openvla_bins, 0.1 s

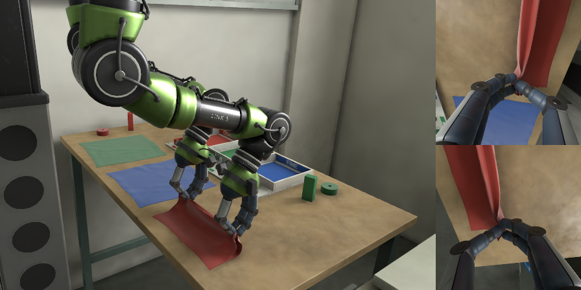R 45 183 811, -1 93 37, 81 -21 55, 0, tips 0 -17 142, 12 -5 143, -12 -5 143. L -68 124 953, -3 93 36, -81 19 -56, 0, tips 0 18 143, 12 5 144, -12 6 143. Base. Camera 513, 4 -93 -35

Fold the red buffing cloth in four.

136 131 135 128 128 128 0 128 128 128 128 128 128 128 128 128 135 132 135 128 128 128 0 128 128 128 128 128 128 128 128 128 128 128 128
